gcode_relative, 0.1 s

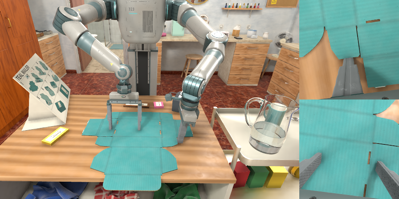R 668 -51 17, 28 0 -96, 0 -100 0, 124. L 748 201 13, 0 -11 -99, -100 0 0, 0. Base. Camera 1380 72 547, -88 -1 -47, -1 100 1

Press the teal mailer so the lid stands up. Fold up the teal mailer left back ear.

T1 G91 G1 X0.1 Y0.3 Z-0.1 A0.0 B0.0 C0.0 S124.1
T2 G91 G1 X0.6 Y-0.6 Z3.4 A-1.3 B-0.1 C0.0 S0.0
